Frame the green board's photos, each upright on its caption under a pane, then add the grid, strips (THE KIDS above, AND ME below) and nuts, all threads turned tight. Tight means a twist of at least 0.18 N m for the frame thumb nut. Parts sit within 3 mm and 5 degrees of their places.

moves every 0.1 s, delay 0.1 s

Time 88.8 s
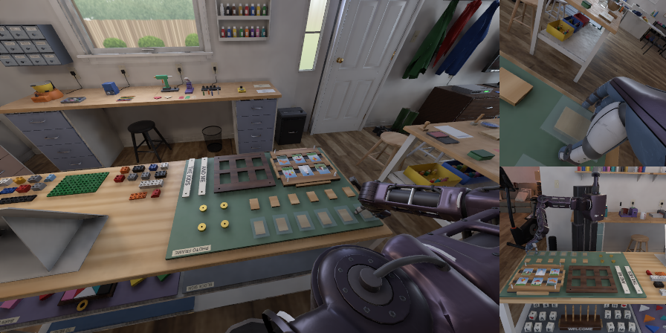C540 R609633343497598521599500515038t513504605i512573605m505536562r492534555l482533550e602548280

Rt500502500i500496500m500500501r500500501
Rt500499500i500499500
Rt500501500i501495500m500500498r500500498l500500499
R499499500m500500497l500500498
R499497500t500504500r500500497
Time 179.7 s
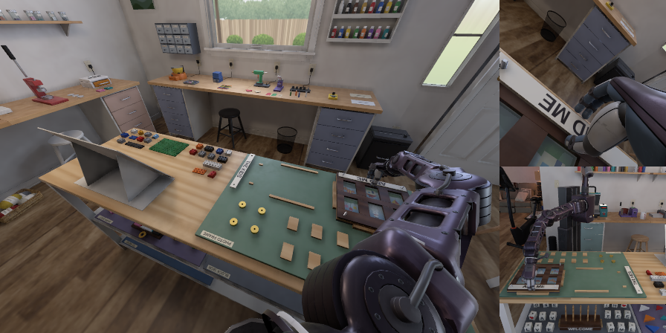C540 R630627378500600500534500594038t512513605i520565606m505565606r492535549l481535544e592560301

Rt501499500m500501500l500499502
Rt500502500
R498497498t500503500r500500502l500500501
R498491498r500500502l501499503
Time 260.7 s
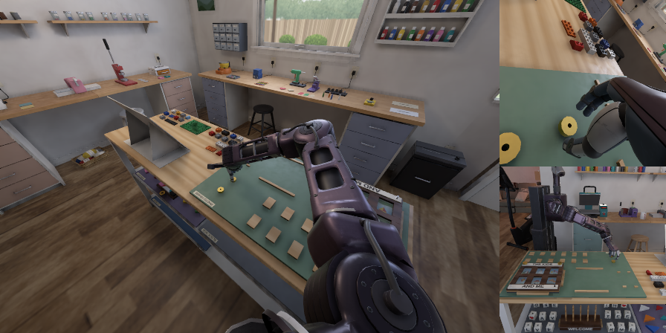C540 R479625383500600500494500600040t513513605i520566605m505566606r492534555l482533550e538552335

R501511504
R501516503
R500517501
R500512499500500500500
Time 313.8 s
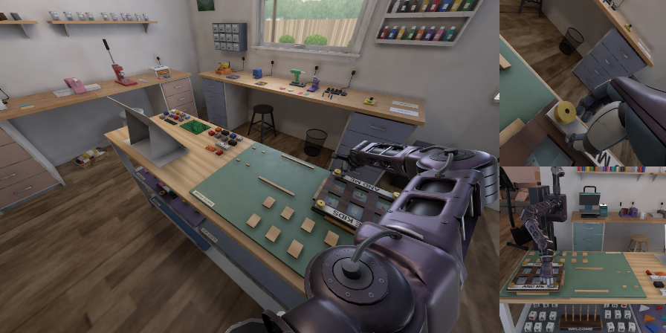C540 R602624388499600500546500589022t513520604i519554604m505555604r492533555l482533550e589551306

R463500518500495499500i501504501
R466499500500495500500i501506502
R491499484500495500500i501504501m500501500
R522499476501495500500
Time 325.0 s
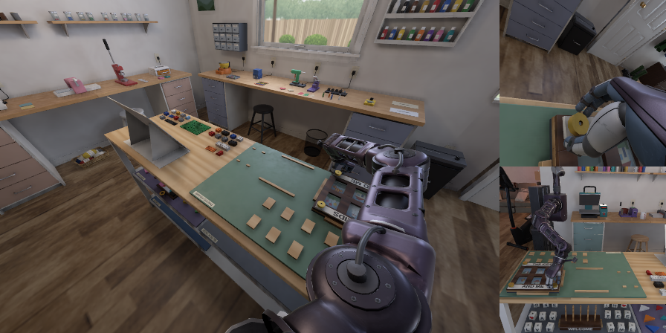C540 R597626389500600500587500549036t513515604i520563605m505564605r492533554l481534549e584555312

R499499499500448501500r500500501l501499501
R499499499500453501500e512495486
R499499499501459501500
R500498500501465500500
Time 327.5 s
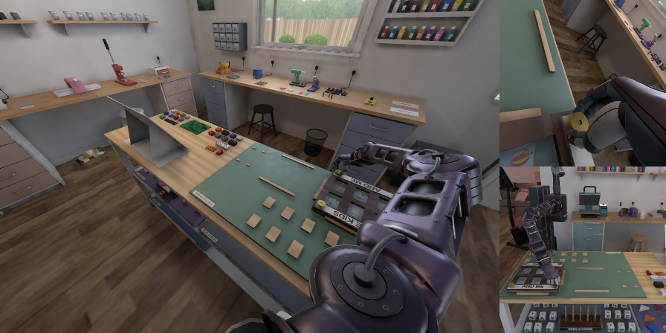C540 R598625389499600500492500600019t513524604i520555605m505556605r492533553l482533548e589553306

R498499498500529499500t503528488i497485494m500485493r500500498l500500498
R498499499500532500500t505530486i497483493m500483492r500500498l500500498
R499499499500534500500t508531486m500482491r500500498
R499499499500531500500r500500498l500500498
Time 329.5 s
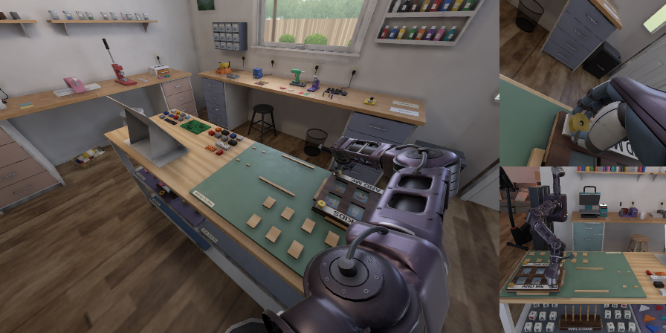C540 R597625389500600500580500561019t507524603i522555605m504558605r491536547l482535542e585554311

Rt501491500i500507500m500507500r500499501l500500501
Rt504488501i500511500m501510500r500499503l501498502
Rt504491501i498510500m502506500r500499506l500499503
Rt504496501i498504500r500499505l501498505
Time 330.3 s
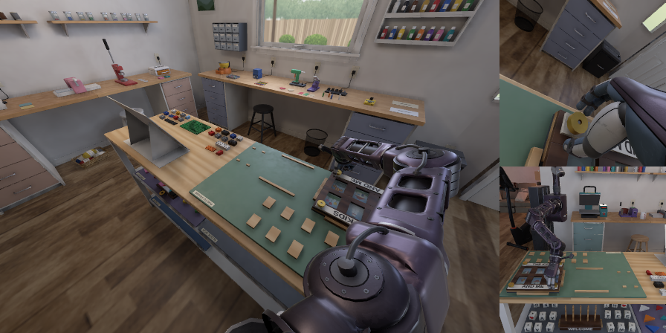C540 R597624389500600500580500560041t512513605i520566605m505566605r491534553l482533548e585554311

R499474499r500500502
R498469497l500500501
R494469490
R488468478
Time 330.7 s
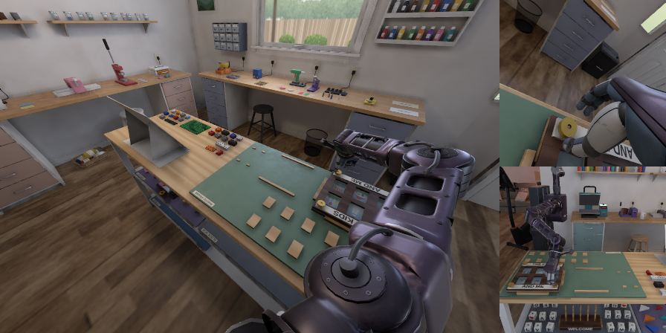C540 R597615388500600500580500560041t513513605i520566605m505566605r491534555l482533550e588550307

R482468466
R477468458l501500500e516474471
R475469454e512466470
R474470453e507459470
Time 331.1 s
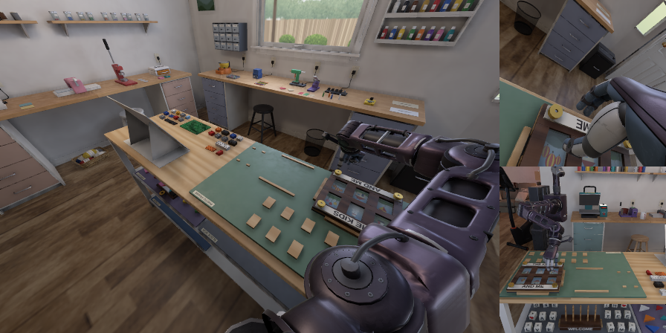C540 R590602375500600501580499560041t513513605i520566605m505566605r491534555l482533550e594540296

R476474457e501458475
R480484465e497465482
R486494477e496477490
Re497490497
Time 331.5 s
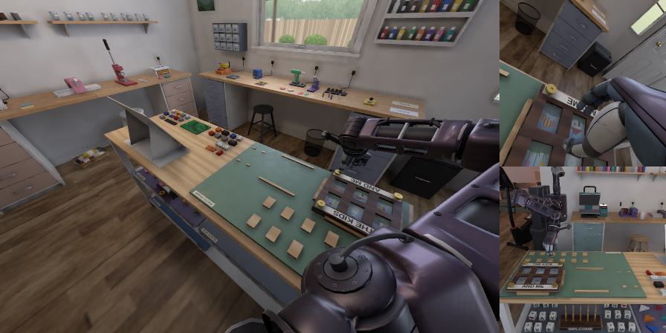C540 R582594359500600501580499560041t513513605i520566605m505566605r491534555l482533550e594526288

R497501497
hold
hold
hold
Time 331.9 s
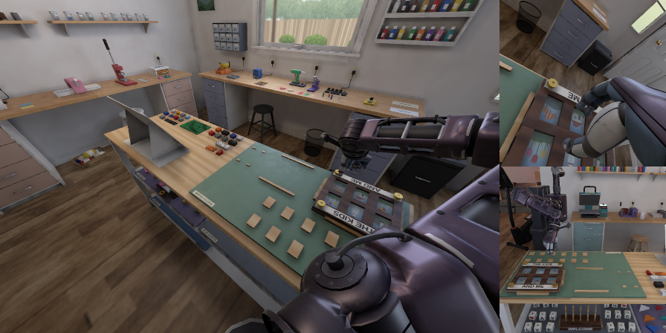C540 R581594358500600500580500560041t513513605i520566605m505566605r491534555l482533550e594525288

hold
hold
R499500501
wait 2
R499500500
hold
R499500499
R503500492500501500500e498492496
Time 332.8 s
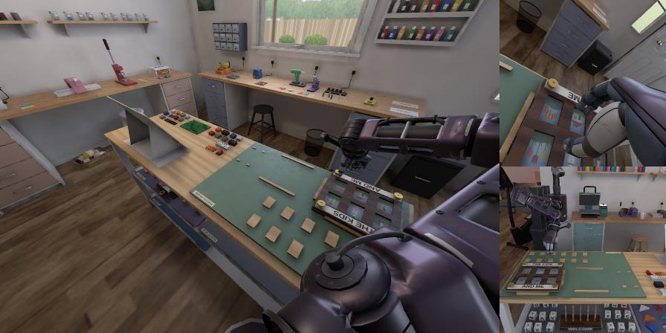C540 R581594358500600500580500560041t513513605i520566605m505566605r491534555l482533550e594525288

R509500483500503500500e497483489
R518504469500505500500e498479479
R525511458500506500500
R529519451500507500500
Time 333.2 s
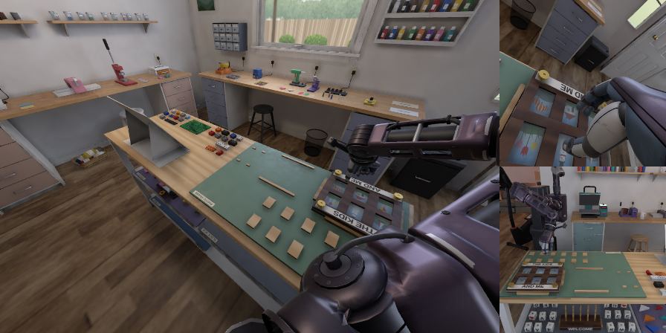C540 R588596348500600500583500556041t513513605i520566605m505566605r491534555l482533550e594518280

R530523449500507500500
R530525450500507499500
R529525450499507499500
R528525451499507500500
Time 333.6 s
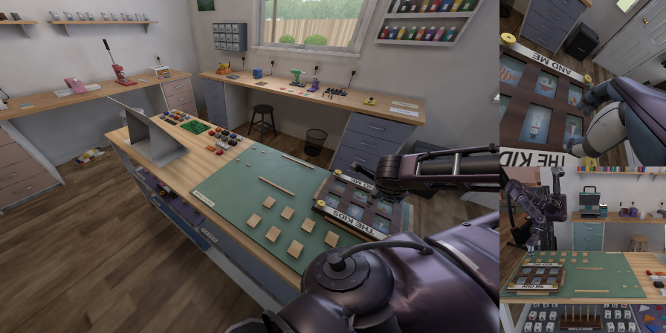C540 R600606328500600501588500547041t513513605i520566605m505566605r491534555l482533550e595517268

R528526453499507500500
R522526463500506500500
R513525477
R505517490499502499500
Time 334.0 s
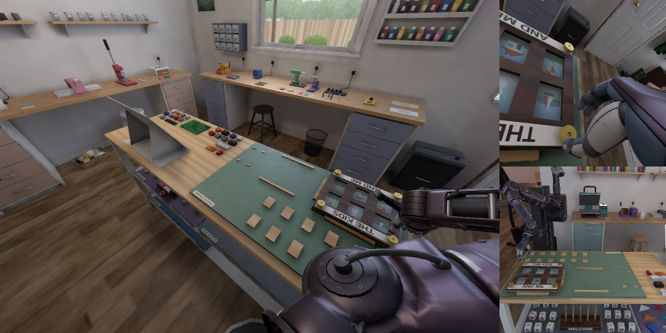C540 R609616313499600501591500541041t513513605i520566605m505566605r491534555l482533550e598521260

hold
hold
R498499499500500500500
hold
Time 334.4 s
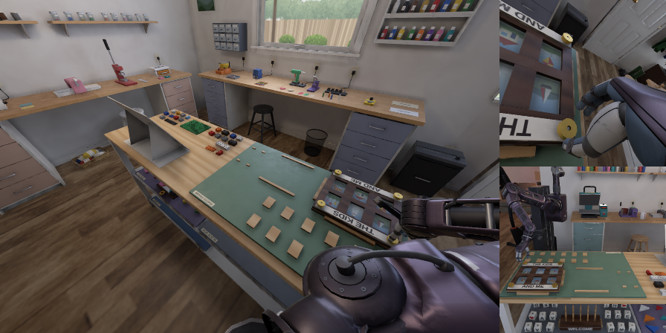C540 R610618312500600500592500540041t513513605i520566605m505566605r491534555l482533550e599523260

hold
R499506501t500503500i500499500m500499500
R498512501t501512498i500494499m500494498r500500499l500500499
R498514501t500505499i500497499m500497499r500499500l500499500
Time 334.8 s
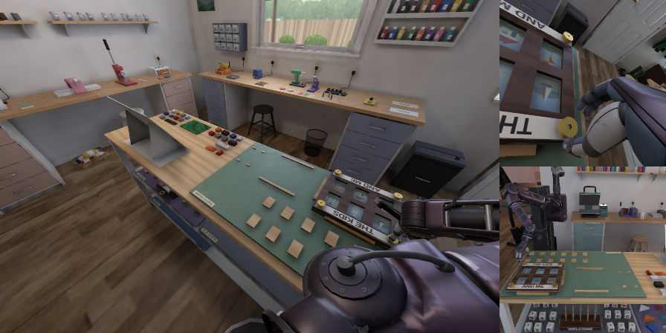C540 R610621312500600500592500540036t513516604i520564605m505565605r491534555l482533550e600525261

R498511500t501514497i500492499m500493498r500500498l500500499
R498507500t499495501i500501501m500501501r500500501l500500501
R499504500
Rt499492501r500500501
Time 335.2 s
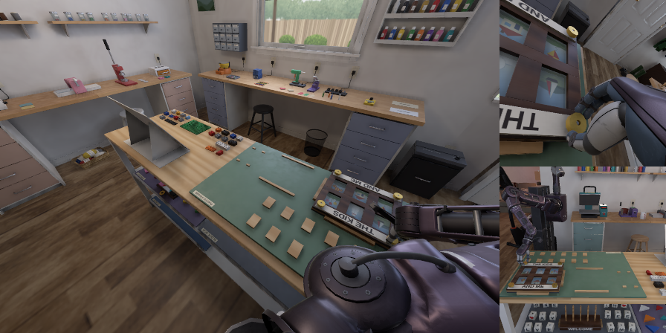C540 R610624312500600500592500540031t513518604i520562605m505562605r491534555l482533550e601527262

R499501500t500496500
R498500500t500499500
hold
hold
Rt500505500i500494500m500495500
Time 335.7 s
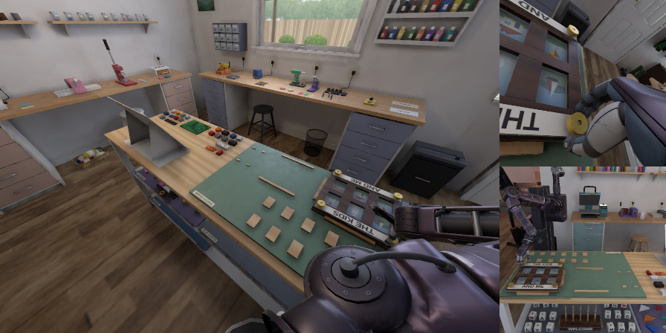C540 R610625312500600500592500540035t512515604i520563606m505563605r491534556l482533550e601528262

hold
Rt500505500i500494500m500495500
Rt500505500i500494500m500495500
Rt500504500i500494500m500495500
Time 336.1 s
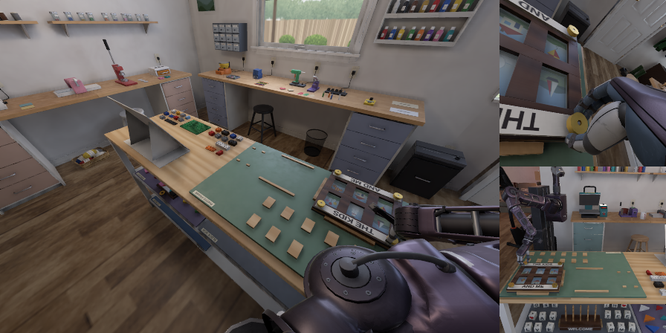C540 R610625312500600500592500540024t512520605i520557606m505557605r491534556l482533550e601528262

Rt500502500i500499499m500495500
Rt501507498i499495498m500497499l500500499
Rt502520493i498488496m500492496r500500498l500500498
Rt503530487i498483494m500487493l501500498
Rt502524491i498486495m500489495r500500497l501500498
R499499500500510500500l501501498
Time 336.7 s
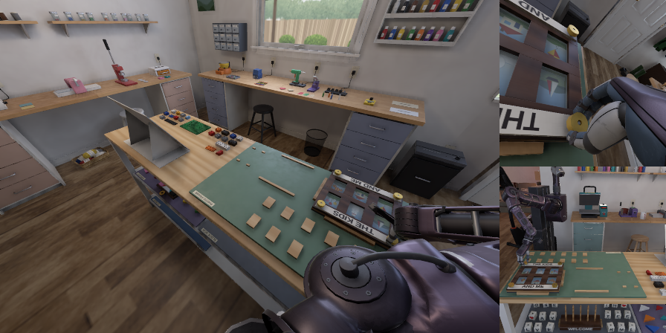C540 R610625312500600500592500540019t513523604i521555605m506555605r491534554l482533548e601528262

R499499501500526500500r500500498
R499499501500539500500r500500498l500500498
R499498500500545500500e499508529
R498498499500537500500t508525490i498487496m499487494r500500498l500500498e496502529
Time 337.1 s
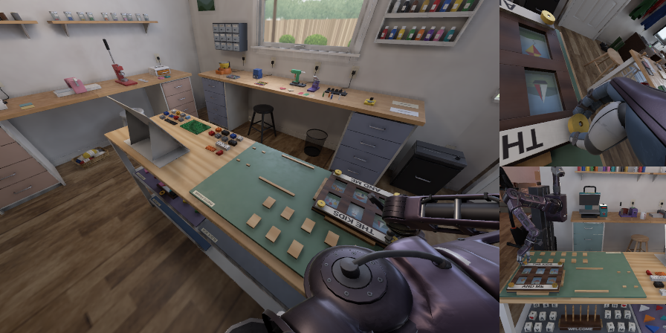C540 R610625313499600501600501496018t507524603i520553605m506557605r492534551l482533546e601531269

R498499498499521499500t511528489i498487496m498484493r500500498
Rt513530486i497486495m498481491r500500498l500501498
R498498496500501500500t514530486m497480490r500501498
hold
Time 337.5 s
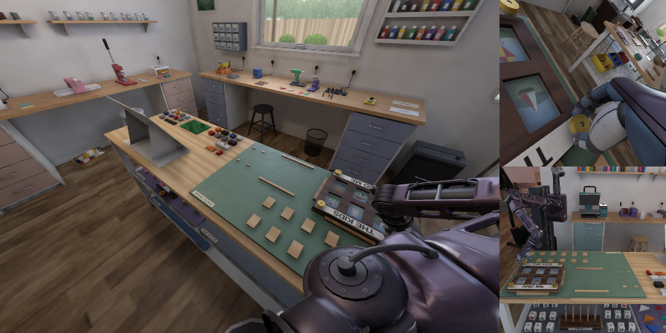C540 R609625313500600500598500479017t506525603i521551605m507558605r492534549l482534544e600531274

Rt515530486l500501499
R499499498500503500500i497485494m501482492r500501499e498498506
R500499498499517500500e493494520
R500499498499530500500e489492531
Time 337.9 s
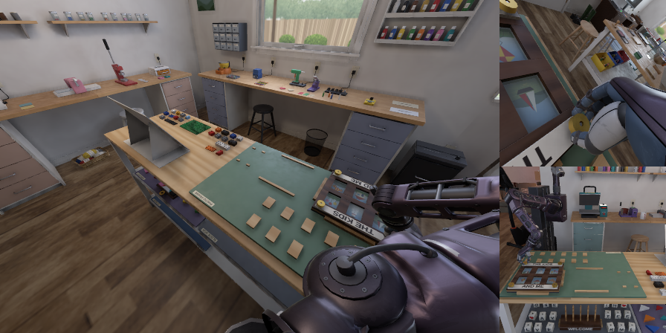C540 R609624313500600500596500471017t508525603i522552605m505556604r492535548l482535543e599529277

R499499499500525500500
Rt515531485i494484493m498482492r500501499
R499499498500503500500
Rt518531485m498480491
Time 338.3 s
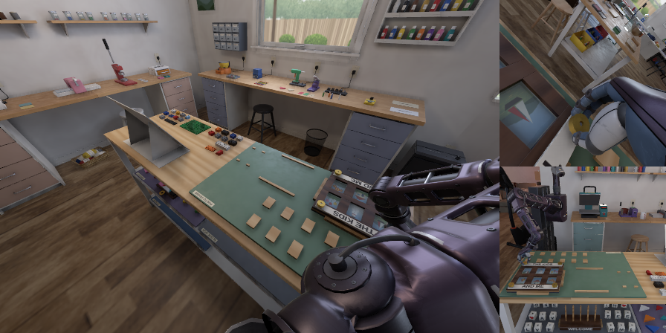C540 R610625313500600501587500451017t506525603i521552605m505557605r492536547l482535543e597528282

hold
R498499497500506500500e497498507
R498499497500516500500t518532484m500482492e494497514
R498499498500519500500e493498516
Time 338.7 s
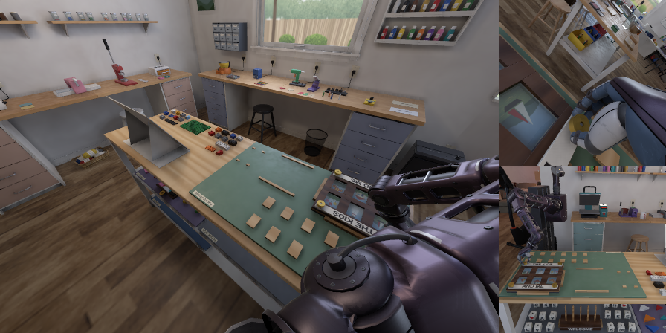C540 R610625313500600501583500444017t509524603i521552605m503556605r492536547l482535543e595528285

R498499498500513500500
Rt510531485i497482493m502479491
R494498497500501501500t493512494m502483493
Rt491506499
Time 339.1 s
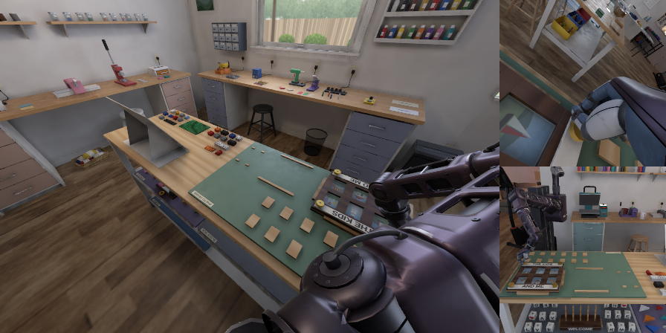C540 R610625312500600500576500435000t526548594i519547604m507550604r492536547l482535543e594527287

Rt491507498i497485494m497486494
Rt491508496i497484493m499486493
Rt492509495i498483493
Ri500482492
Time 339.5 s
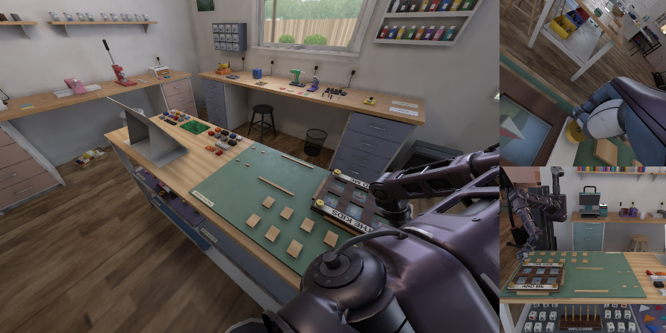C540 R610624312501600500575499434000t523549595i515547604m503547603r492536547l482535543e594527287

Rt494506497i501483493m501488494l500501499
Rt493499502i502488496m502492497r499501498l500501498
Rt490491504i500493499m502496499
Rt494485505i498497500m502500500
